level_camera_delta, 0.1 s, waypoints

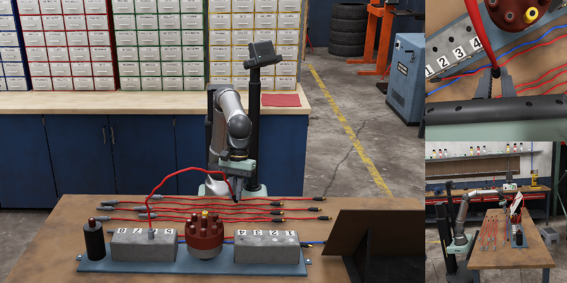R 60 741 1242, -7 97 -24, -90 4 43, 14. Base. Camera 917, -1 41 91, 100 2 0

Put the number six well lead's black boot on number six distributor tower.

R440478444461472514486 B500500501
